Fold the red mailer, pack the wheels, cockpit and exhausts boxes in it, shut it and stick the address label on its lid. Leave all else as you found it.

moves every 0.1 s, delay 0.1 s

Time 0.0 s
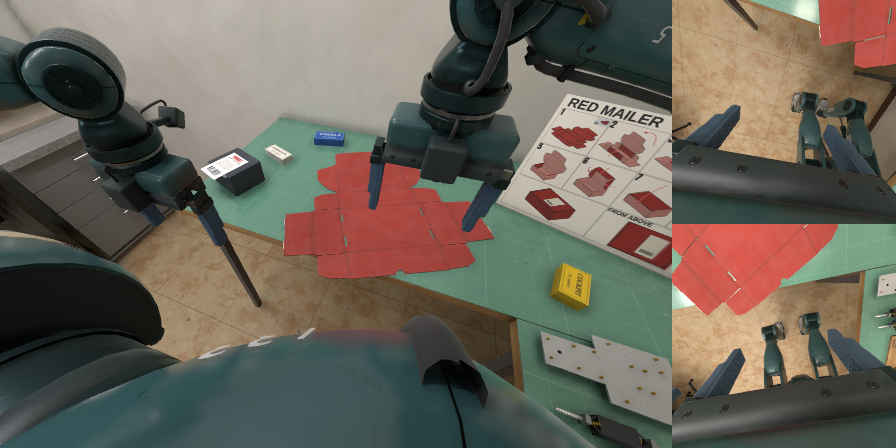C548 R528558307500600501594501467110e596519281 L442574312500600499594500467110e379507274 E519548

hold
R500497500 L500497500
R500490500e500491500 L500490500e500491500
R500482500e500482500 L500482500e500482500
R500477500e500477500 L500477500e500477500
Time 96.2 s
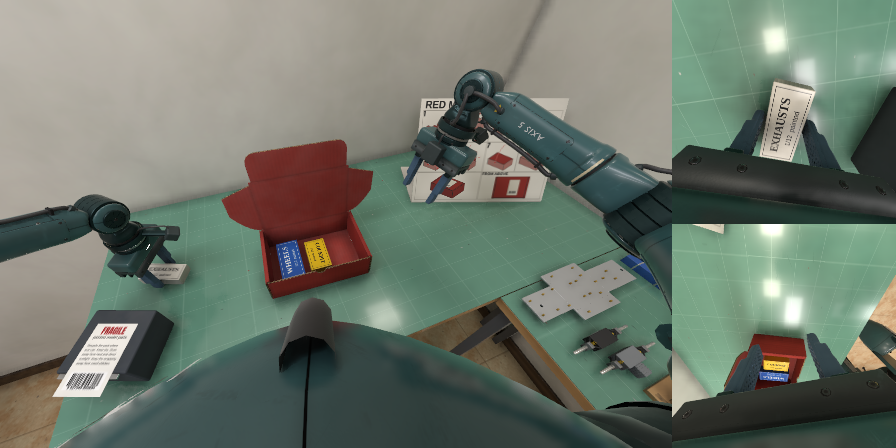C549 R548593357475597492559509419059e602557301 L394635327500600500497500400049e372548263 E495549

L500500500500500500494
L500500500500500500494
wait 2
L500500500500500500494
hold
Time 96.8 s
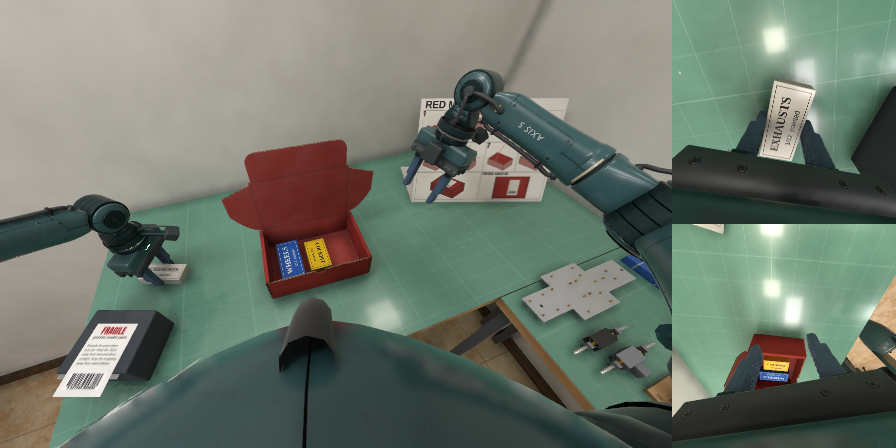C549 R548593357475597492559509419059e602557301 L394635327500600500497500400043e372548263 E495549

hold
L501492500
L501483500
L505474498500497500500
L512471495500493500500
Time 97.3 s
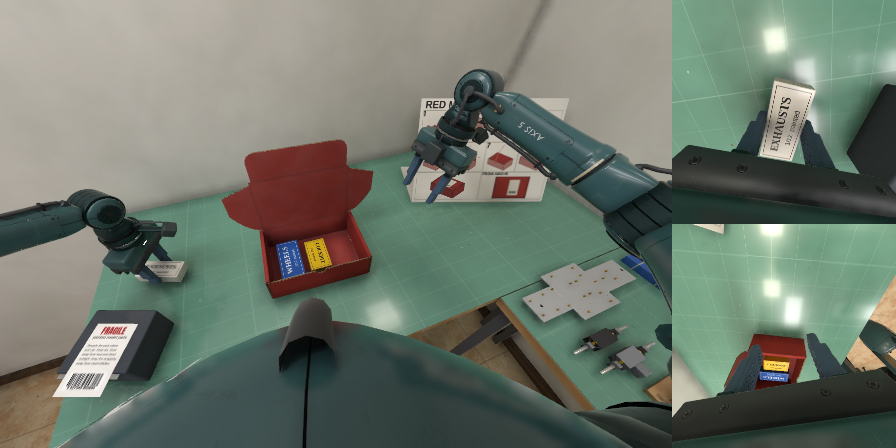C549 R548593357475597492559509419059e602557301 L395631327500600500497500400043e372547262 E495549

L521476492500488500500
L528483489500485500500
L532488487500482500500
L534490486500481499500
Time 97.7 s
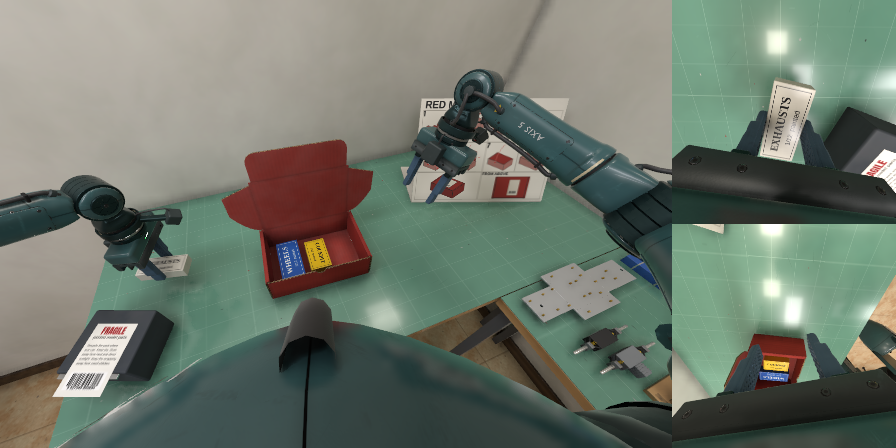C549 R548593357475597492559509419059e602557301 L406621322500600501519501402043e370544259 E495549

L536491487499480499500e503496508
L536492489499480500500
L536492494500480500500
L536494499500480499500
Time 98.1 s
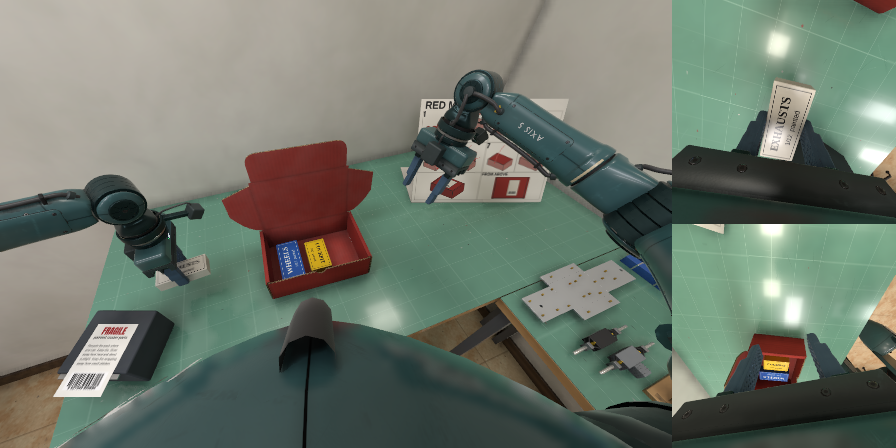C549 R548593357475597492559509419059e602557301 L419618318499600500543500410043e371543262 E495549

L537495506500480499500
L537497510500481500500
L537497513500481500500
L538497513500480499500e521502530
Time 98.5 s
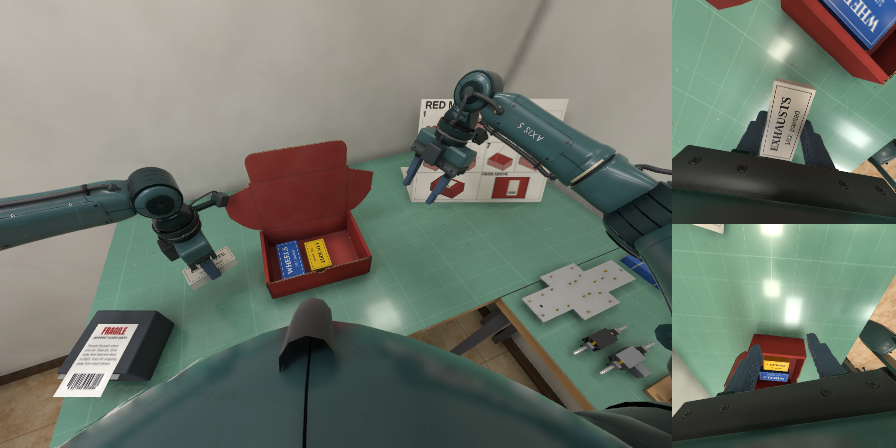C549 R548593357475597492559509419059e602557301 L436616321500600500570500428043e379545275 E495549

L537497512500480499500e523502529
L537497512500480500500e523502527
L537496513500480500500e526502527
L537496513500480500500
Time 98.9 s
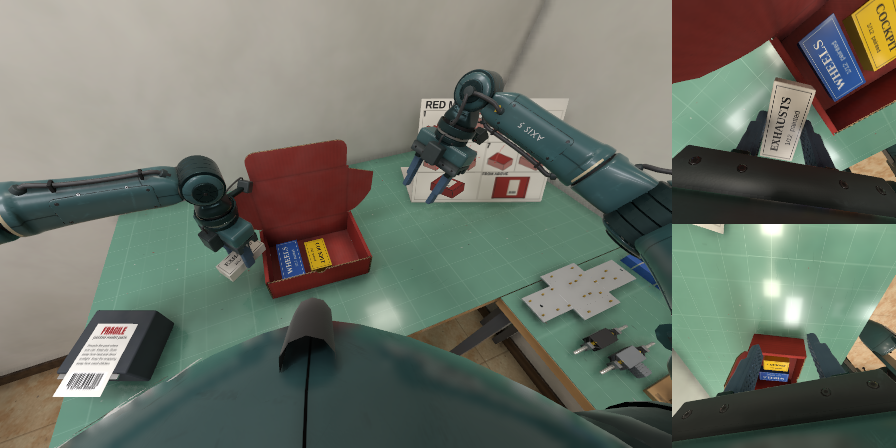C549 R548593357475597492559509419059e602557301 L452614326500600500588500452043e389546287 E495549

L537496513500480499500
L537497512501481499500
L536497512501481500500
L537497512500480500500
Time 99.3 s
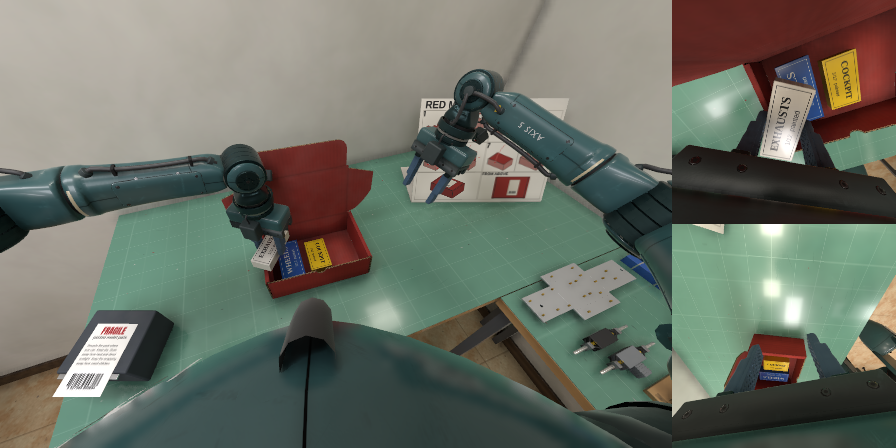C549 R548593357475597492559509419059e602557301 L468613332500600500598500478043e402548297 E495549

L537497513500480499500
L538497513500481499500e534501516
L540496513500482500500e538497516
L543496514500483500500
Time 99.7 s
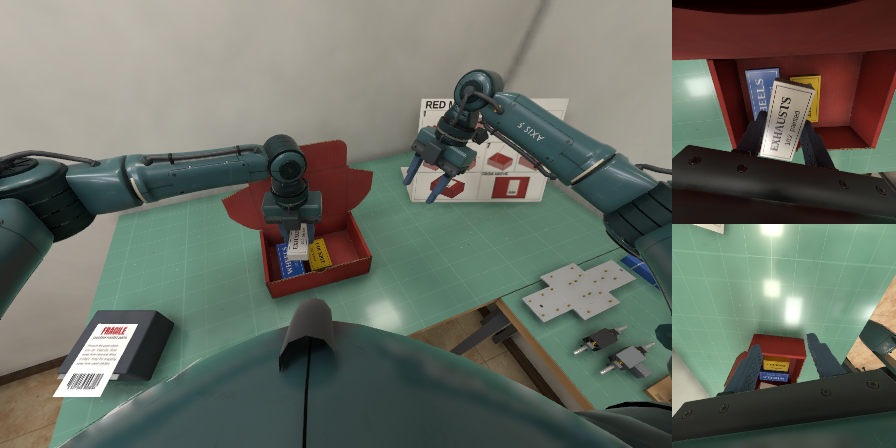C549 R548593357475597492559509419059e602557301 L484612337500600500600500507043e417548304 E495549

L544496515501484500500
L542496515501486500500
L534496512501490500500
L523498507500494499500
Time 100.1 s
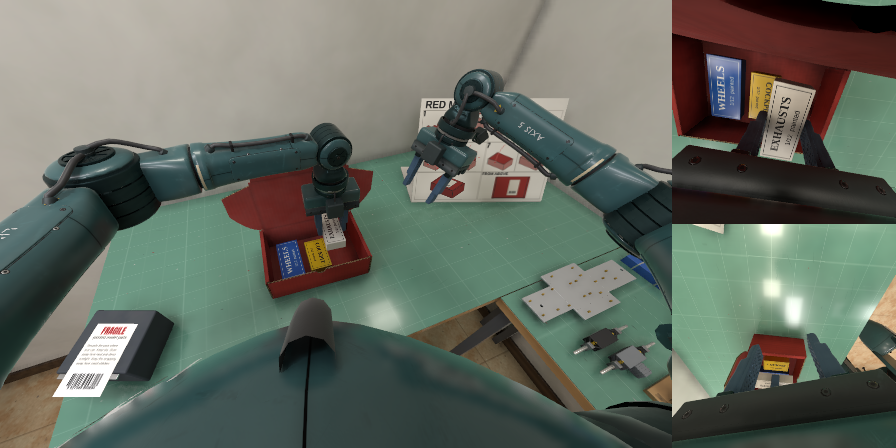C549 R548593357475597492559509419059e602557301 L500610342500600500597501525043e431549307 E495549

L511499504
hold
L500500500501500500500
hold
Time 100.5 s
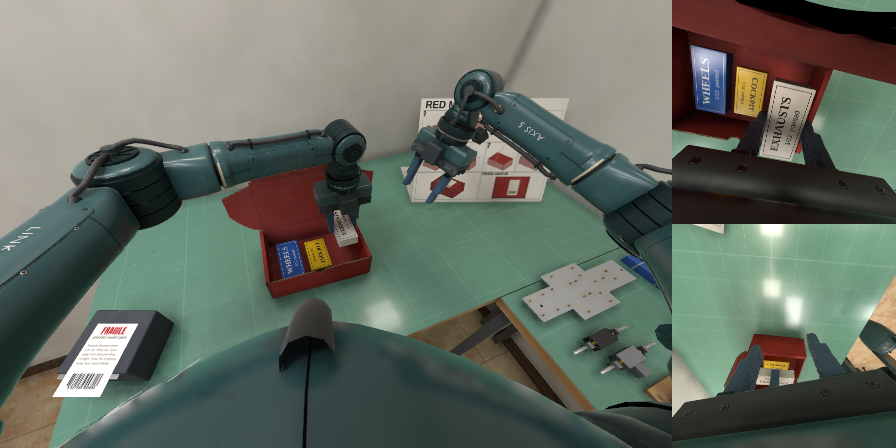C549 R548593357475597492559509419059e602557301 L504610344500600500596500529043e438549308 E495549

hold
L499509501
L499520501
L500535500500501500500
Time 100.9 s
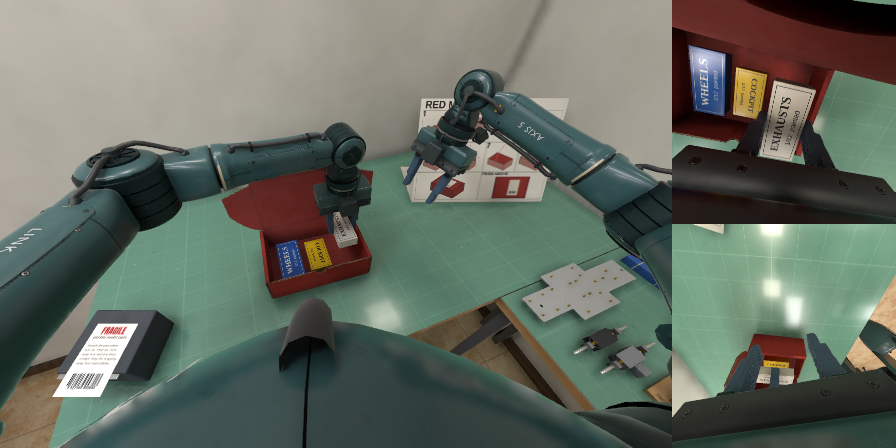C549 R548593357475597492559509419059e602557301 L504614344500600500596500529043e438551308 E495549

L500543500e507518497
L500543500
L500536500500500500500
L499524500
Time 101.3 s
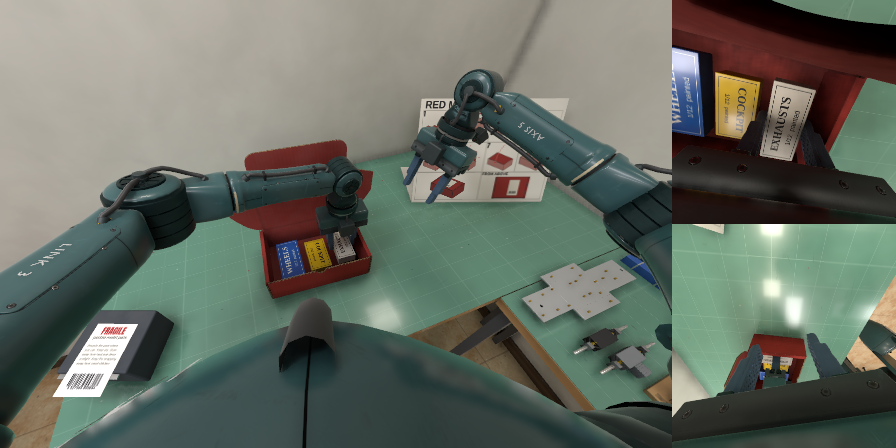C549 R548593357475597492559509419059e602557301 L504631344500600500596500528043e441559306 E495549

L500513500
L500505500
hold
hold
R497500504499503500494 L500501500500500500510
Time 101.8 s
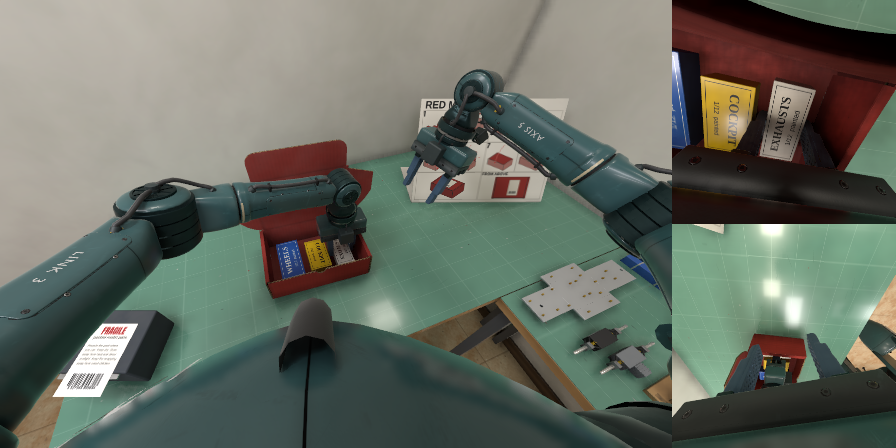C549 R548593357475597492559509419059e602557301 L504635344500600500596500528043e442561306 E495549

R494501508498506500500 L500501500500500500508
R488501514496510501494
R485502518495514502500
R482502521494516503494 L500497500
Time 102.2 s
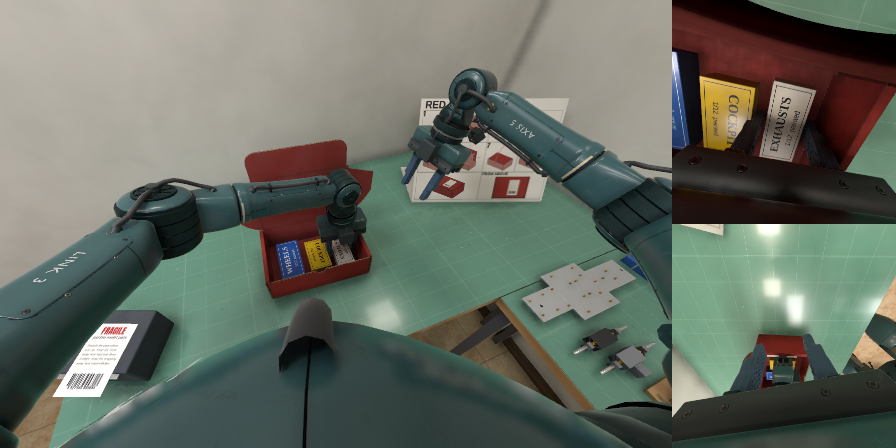C549 R545593360474596491552506415048e599557303 L504635344500600500596500528051e442561306 E495549

R482502522495516502500 L500493500
R485502518496512502494 L500483500
R489501513498508501500 L500473500
R494500506499504501494 L500461501
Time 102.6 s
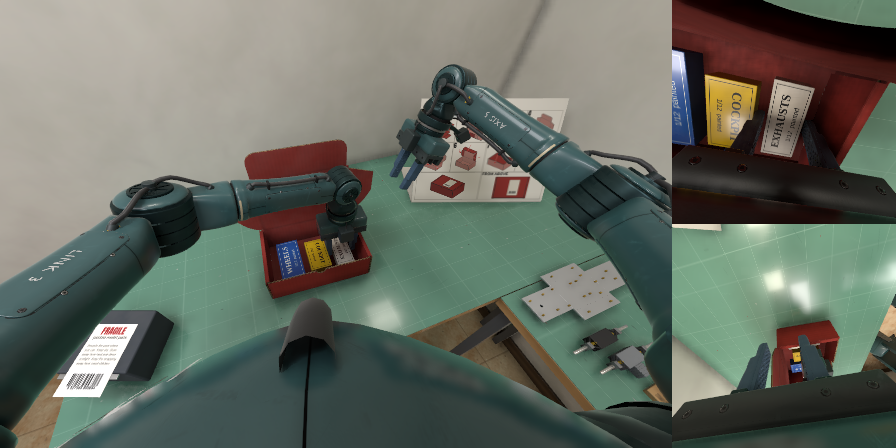C549 R538594369468594490532501405036e589556309 L504631344500600500596500528051e441559306 E495549

R498500502 L499453501e492475505
R500500500500500500494 L496448502e490470505
L493448502
R500500500500500500494 L488448504
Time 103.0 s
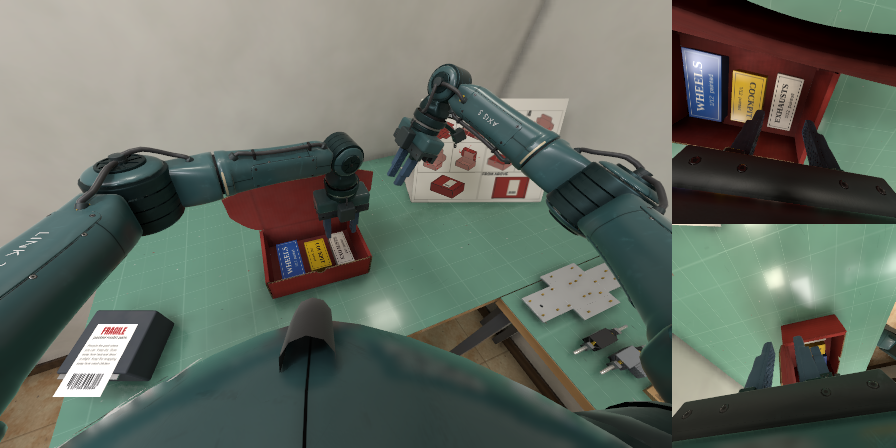C549 R537594370467594490529500404024e587556310 L502610345500600500596500528051e436547308 E495549

L486449505
R500500500500500500494 L484450505
L485449505
R500500500500500500496 L484449506e492471498
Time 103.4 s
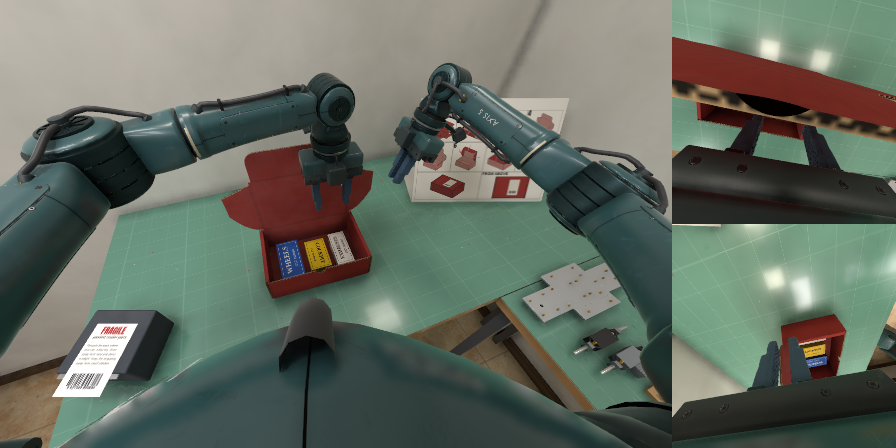C549 R537594370467594490529500404012e587556310 L496588347500600500596500528051e431536308 E495549

L484450506
R500500500500500500497 L480454508
L475460510
L468469511
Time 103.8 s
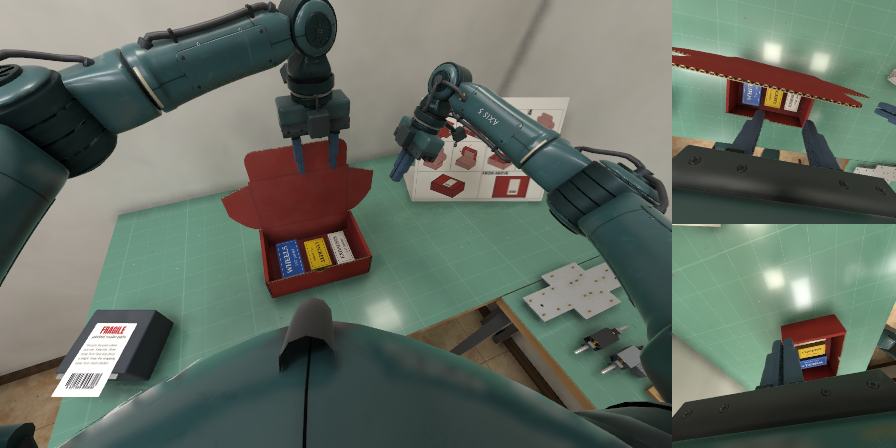C549 R537593370467594490529500404000e587556310 L489567350500600500596500528051e427526307 E495549

L466477512
L471485511
L480491508
L490496504
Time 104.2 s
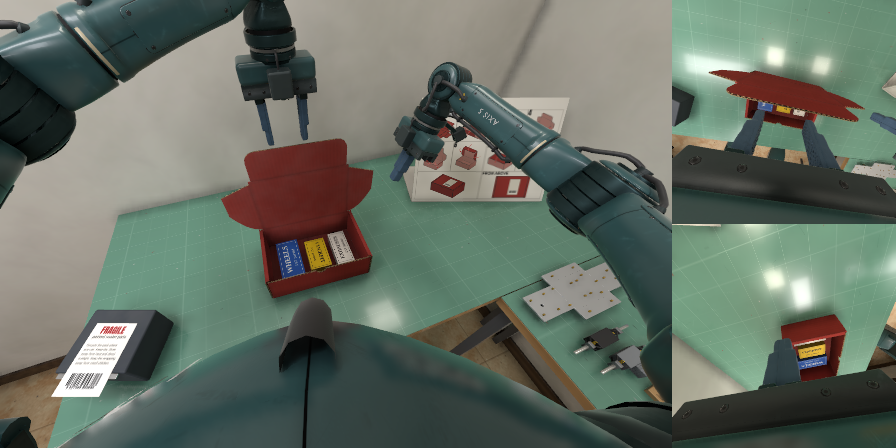C549 R537593370467594490529500404000e587556310 L477559354500600500596500528051e423523305 E495549

hold
hold
hold
L500511500
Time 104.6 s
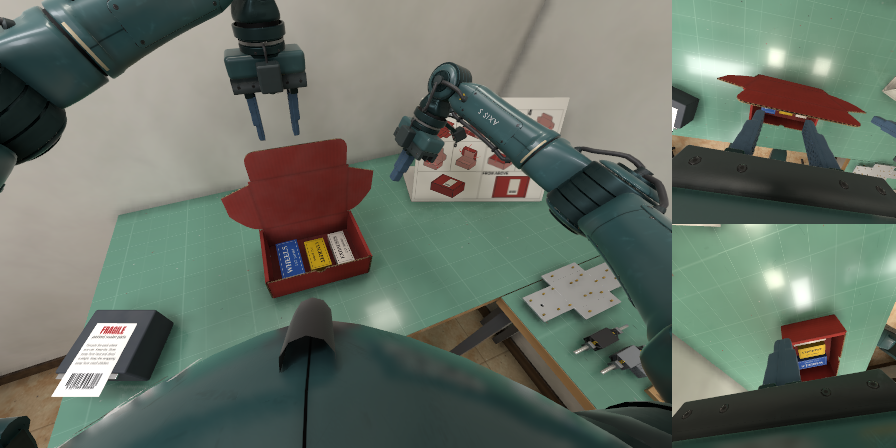C549 R537593370467594490529500404000e587556310 L474558355500600500596500528051e422523305 E495549

L499520500
L499520500
L500512498e495502499
L502508493e495500499
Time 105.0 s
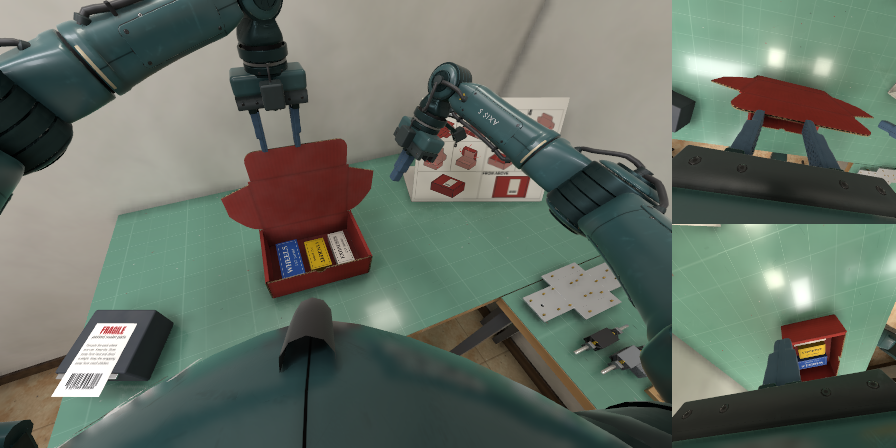C549 R537594370467594490529500404000e587556310 L474564355500600500596500528051e420526305 E495549

L504508486
L506510479
L507512475
L507515475
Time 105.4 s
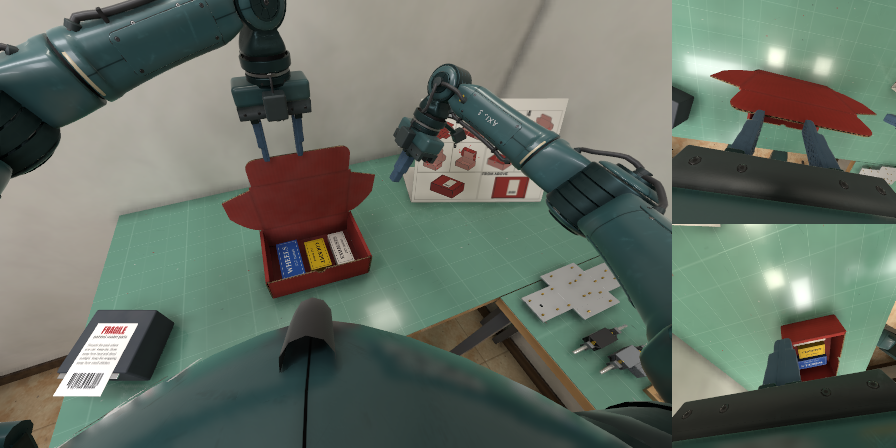C549 R537594370467594490529500404000e587556310 L477565347500600501596500528051e417527304 E495549

L507518477
L506526479
L505534482
L503539489
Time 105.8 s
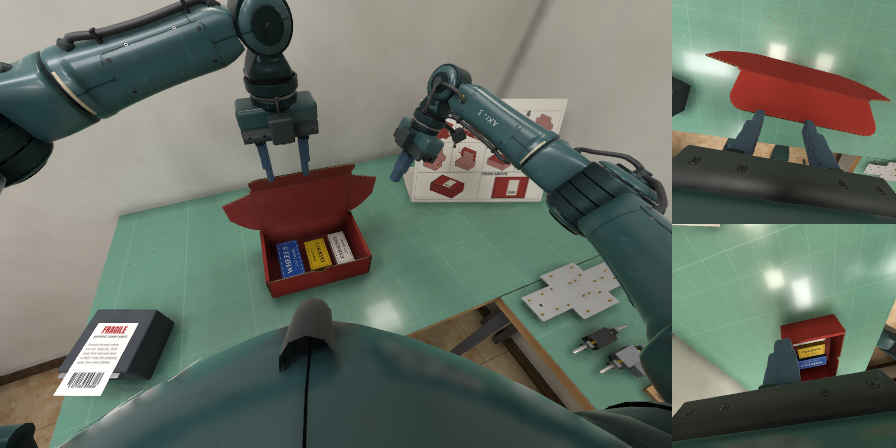C549 R537594370467594490529500404000e587556310 L479572338499600501596500528051e414531304 E495549

L501535496499501499500
L499528503
L497523509
L496521513
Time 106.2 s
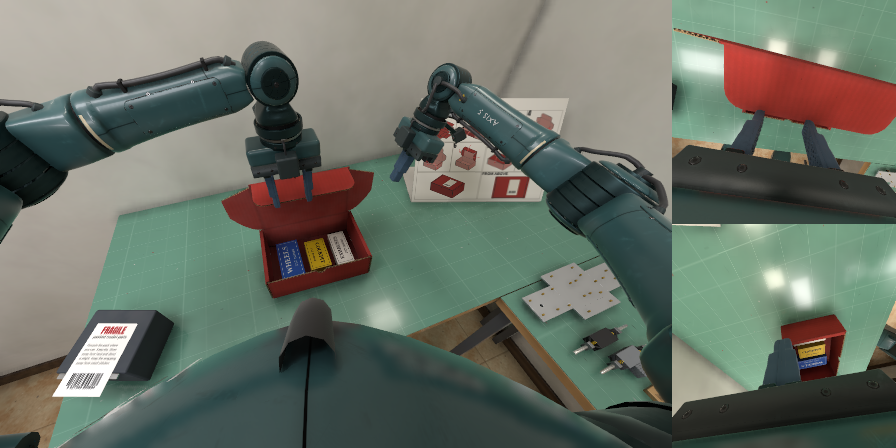C549 R537594370467594490529500404000e587556310 L479583337500600500596500528051e412536303 E495549

L496519513
L497512509e500501500
L498503505e500497500
L496481513
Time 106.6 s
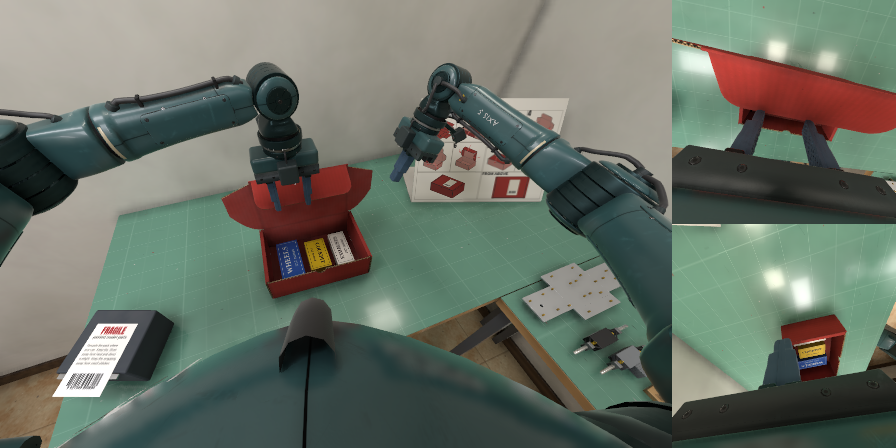C549 R537594370467594490529500404000e587556310 L478589341500600500596500528051e413539303 E495549

L493465524
L491471531
L492490530
L494504519
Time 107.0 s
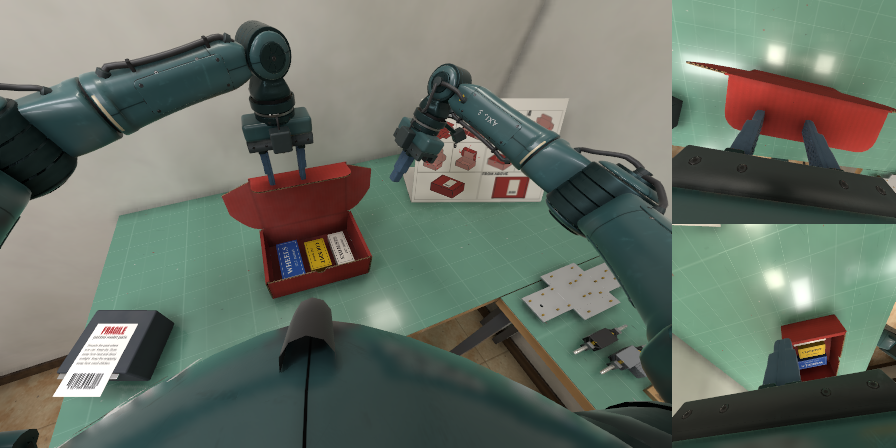C549 R537594370467594490529500404000e587556310 L475579351500600500596500528051e416534305 E495549

L498510506
L502510493
L504508485
L506507479
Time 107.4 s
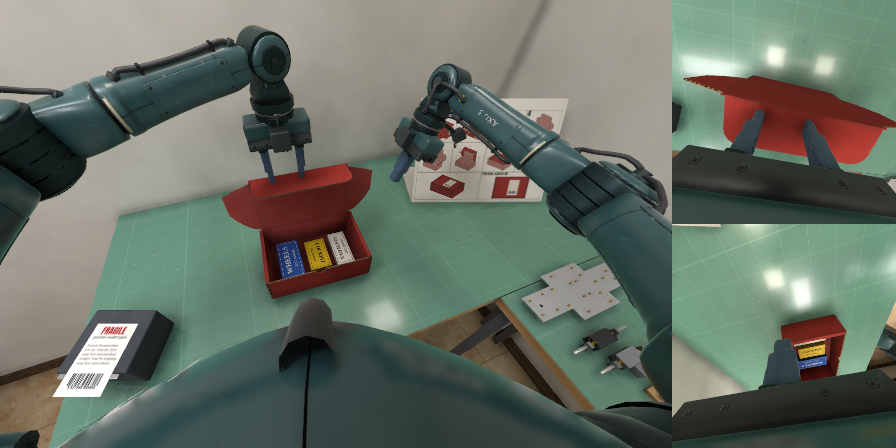C549 R537594370467594490529500404000e587556310 L475581352500600500596500528051e418535305 E495549

L507508475
L508511473500500500500e490503496
L508514472
L508518472
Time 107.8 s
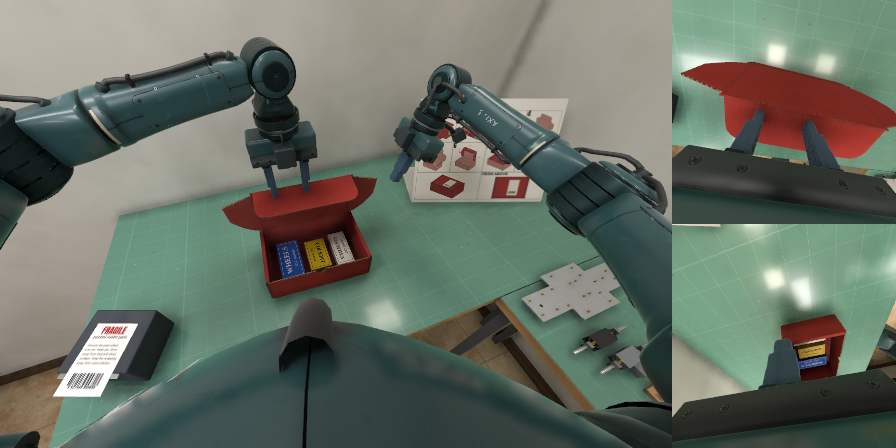C549 R537594370467594490529500404000e587556310 L478583342500600501596500528051e414535304 E495549

L507518475
L504506484
L501489494
L499469498499499500500
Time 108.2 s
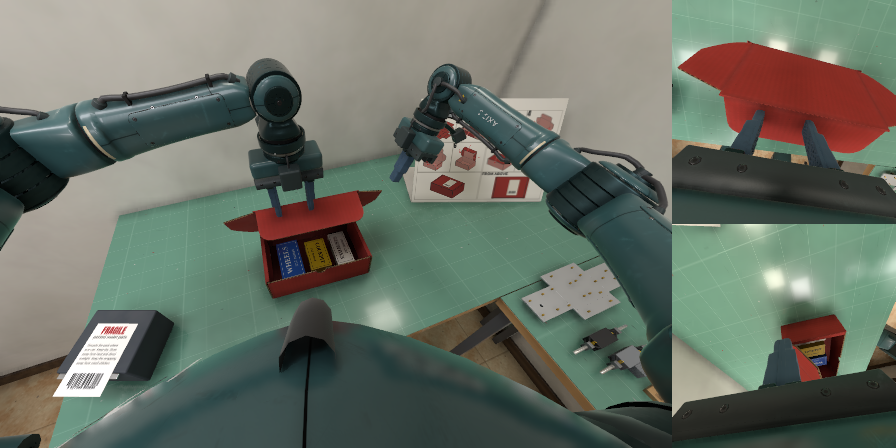C549 R537594370467594490529500404000e587556310 L480584334500600501596500528051e412536303 E495549

L497460498499497499500
L488467497498493499500
L479482495497488499500
L472493494496484498500e475496487
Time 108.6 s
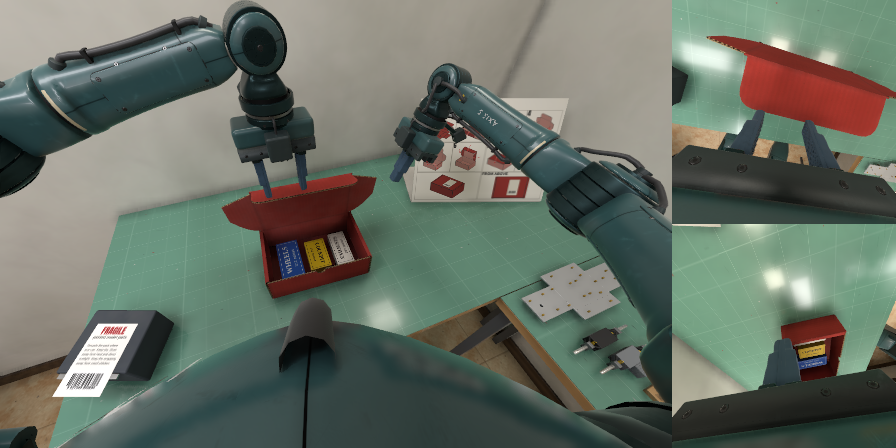C549 R537594370467594490529500404000e587556310 L477571333500600499594500535051e411531302 E495549

L470497494496482498500
L469498494496481498500
L470499493497481498500
L469499493497481497500
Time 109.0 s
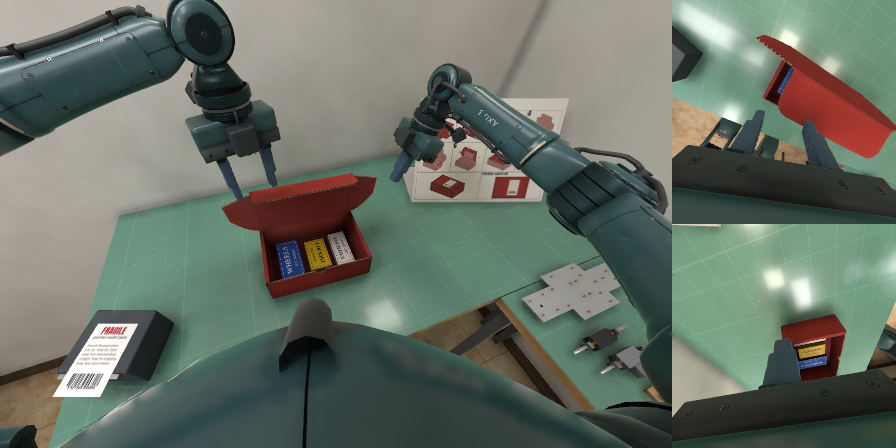C549 R537594370467594490529500404000e587556310 L464570330505600494581500558051e400531296 E495549

L470499494496482497500
L470500498496482497500
L473501502497483498500
L483501502499489499500
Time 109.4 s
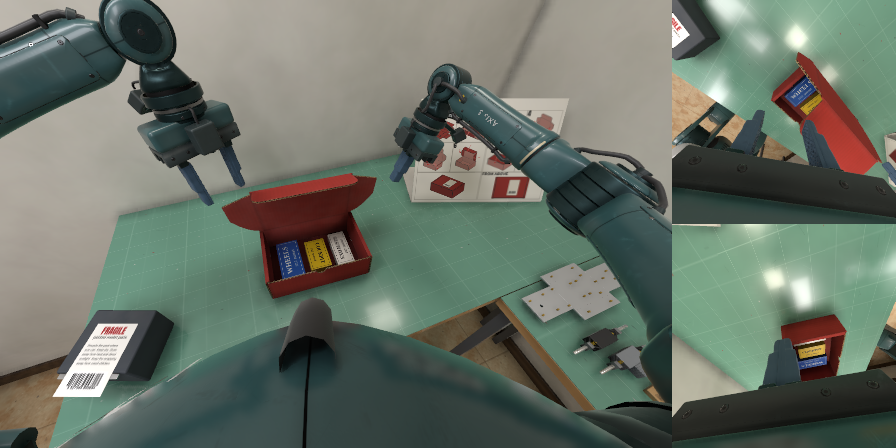C549 R537594370467594490529500404000e587556310 L450570329512599491560500580051e388533286 E495549

L494500501
L499500500500499500500
hold
R499500500 L498500501500499500494
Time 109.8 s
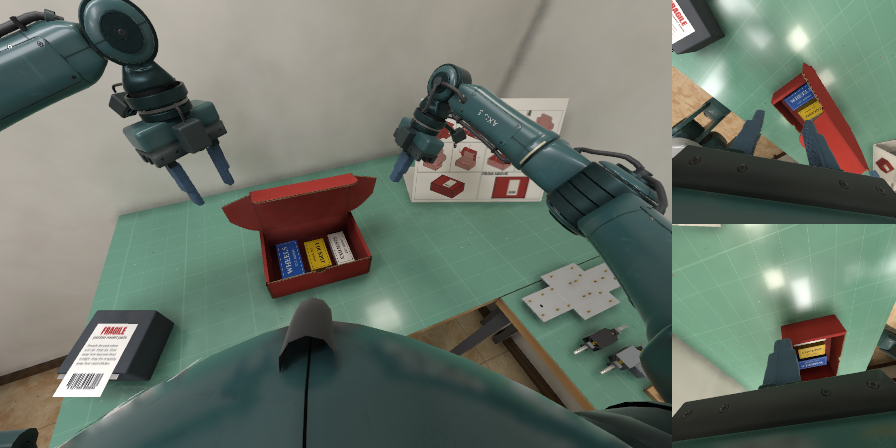C549 R537594370467594490529500404000e587556310 L448570329512599492557500582051e387533285 E495549

R495500498 L489501505499493498500
R489500497 L478503510498486497494
R486500496 L472504512498482496494
R487500496 L471504512498481496494
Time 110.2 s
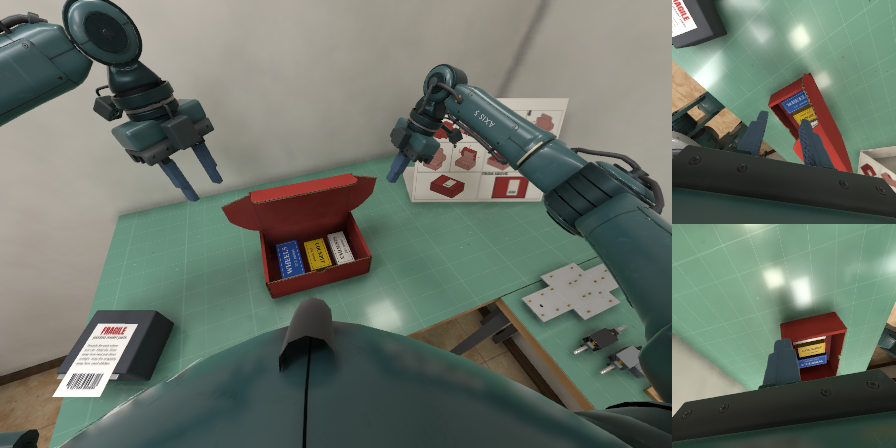C549 R534594369467594490529500404000e587556310 L442571332516598492545500589039e385534283 E495549

R493500497 L473504512499481496494
R497500499 L477507511499481497494
L487515508499482497494e492505489
L496523505500482496494e493507490
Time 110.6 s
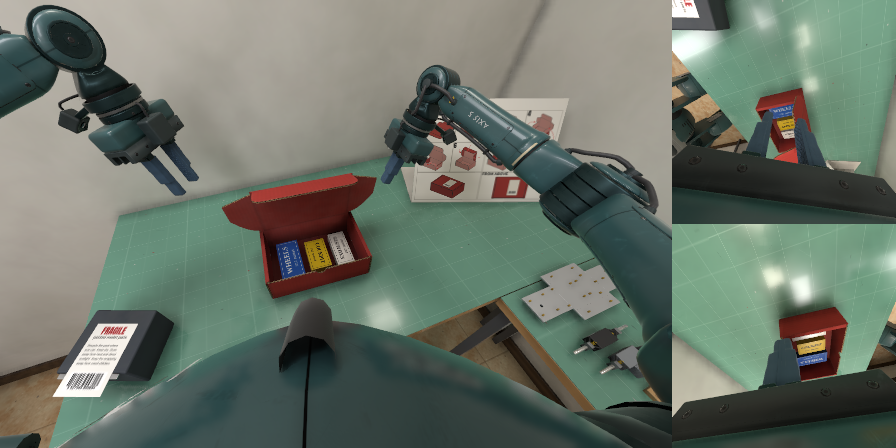C549 R531594369467594490529500404000e585556310 L432573337523597495519500598027e380536278 E495549

L502528503500481496494e494510491
L505531502500481496494e495512492
L506531503501482496494e494511490
L505530503501483496494
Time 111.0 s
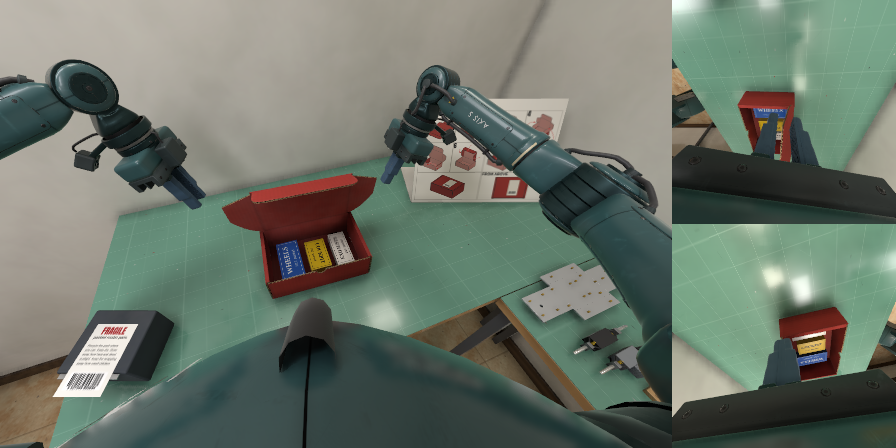C549 R531594369467594490529500404000e585556310 L433585338529596502492500600015e377540274 E495549

L504524502501485496495
L503517501500489497496
L502509501
L501503500500499500497
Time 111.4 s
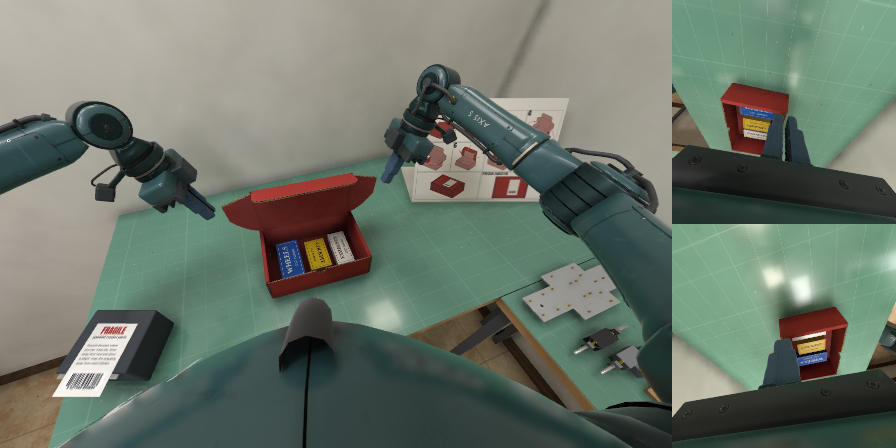C549 R531594369467594490529500404000e585556311 L435594339533594509472501596005e376544271 E495549

hold
hold
R495501497 L505500501
R490501494 L511500501
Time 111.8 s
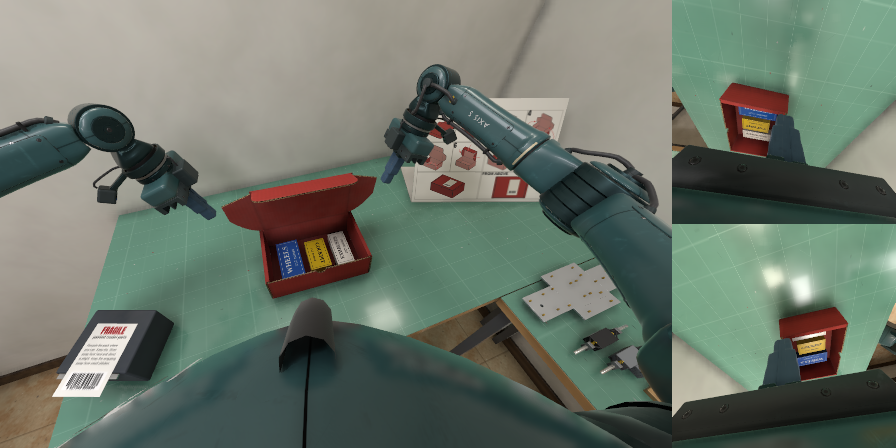C549 R530594368467594490529500404000e585556310 L436594339533594509473500596000e376544271 E495549

R488500493 L513500502
R489500495 L511500502
L507500502
R496500499
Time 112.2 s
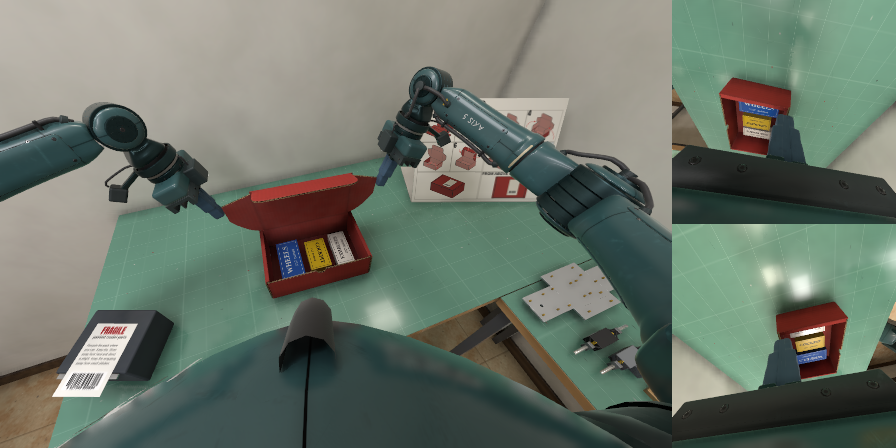C549 R527594366468594490528500404000e585557311 L439595340532594509472500596000e377544273 E495549

L504499501501500499500
hold
hold
R496500496 L506500498
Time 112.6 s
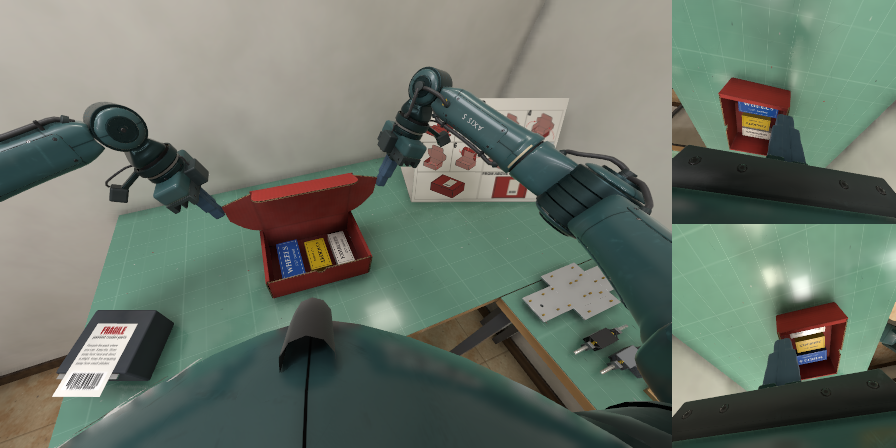C549 R527594366468594490528499404000e585557311 L439595340532594509472500596000e378544273 E495549

R495501493 L508501496
R495501489 L510501493
R495502487 L511502491
R495503482 L514503487
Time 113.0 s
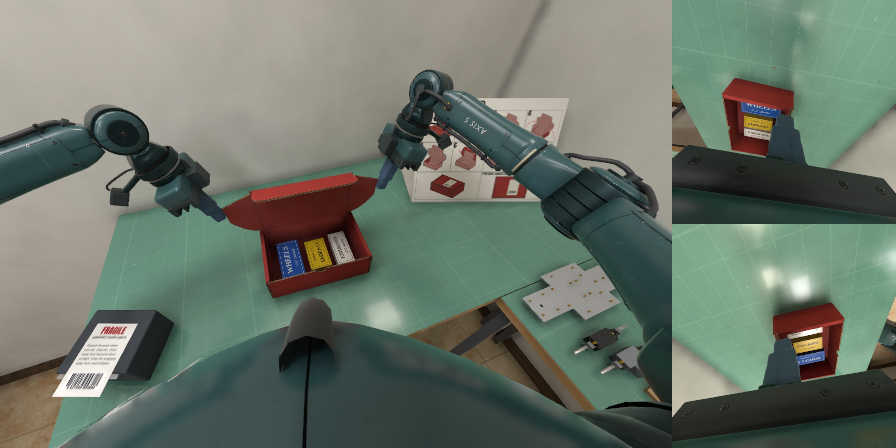C549 R527595364469594490528500404000e586558310 L441595337531594510472500596000e377544273 E495549

R494504478 L517505484
R491505474 L521506483
R487506473e507513491 L525506484
R479506474 L531506489
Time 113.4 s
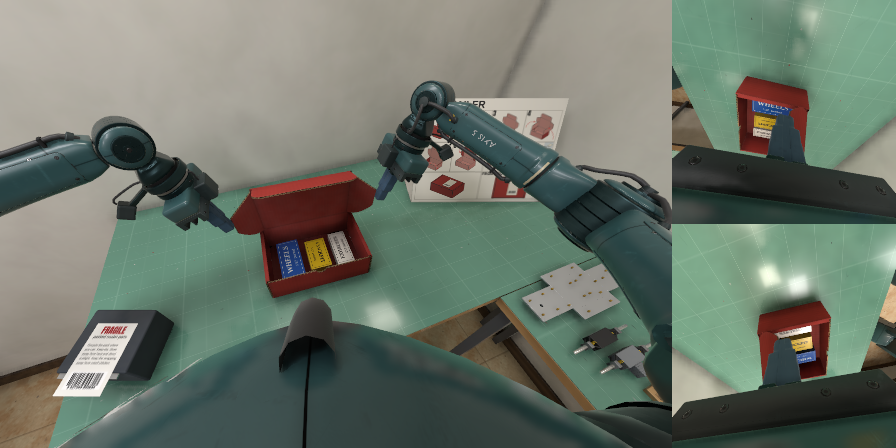C549 R525596355468594491528500404000e591560307 L447596331532594510472500596000e376545272 E495549

R472504477 L536505496
R465502484 L538503506
R465501492 L534501512e521500527
R477500497 L521500510
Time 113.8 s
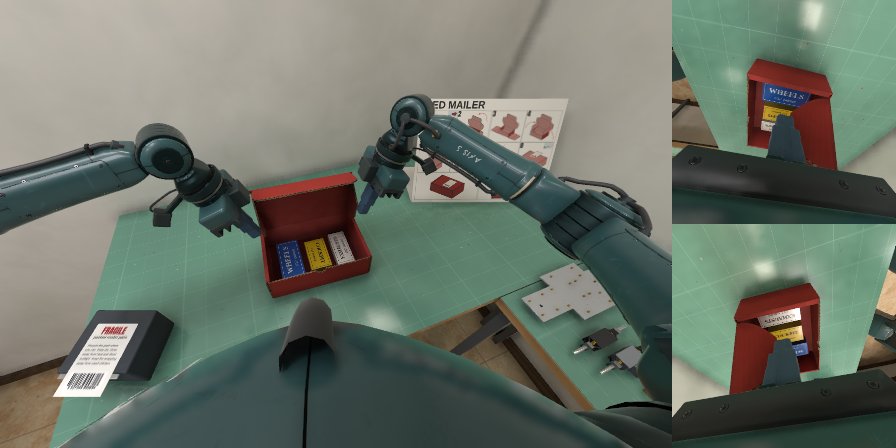C549 R513597346468594490529500404000e589565306 L462598330532594510472500596000e382547279 E495549

R494500500 L505500503
R516500502 L485500493
R532501506 L470500487
R539500514501497501500 L460500490501504500500
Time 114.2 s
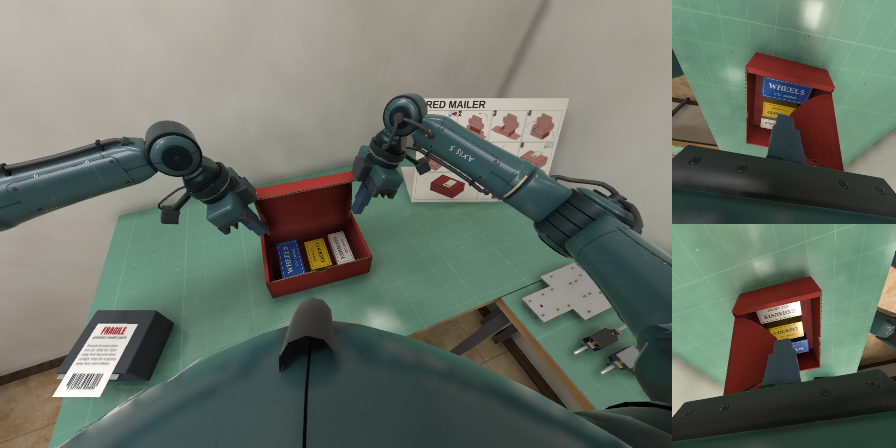C549 R514597347468594490529500404000e587565307 L461598330533594510472500596000e384546281 E495549

R536499520502494501500 L459499497502507501500
R523498515502495501500 L472499501
R508499506
R501500501 L499500500500501500500
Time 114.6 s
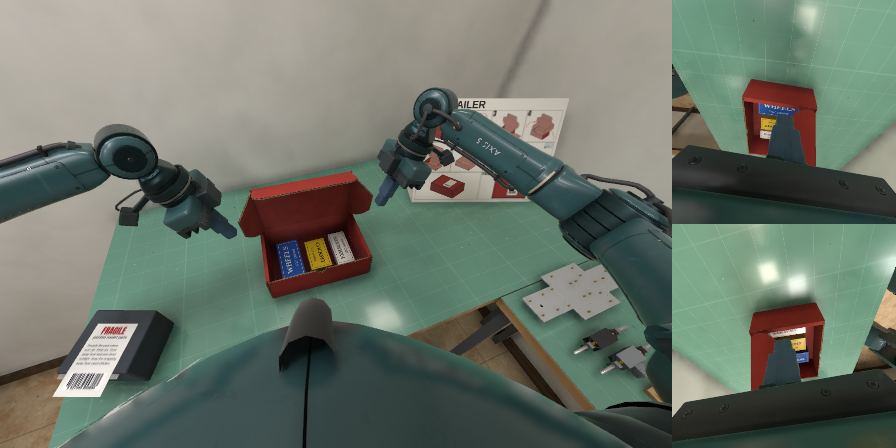C549 R526597353467594490534502406000e594563304 L447597328533594510478498598000e376546270 E495549

hold
hold
hold
hold
R496498504502494500540 L501498505502506501540
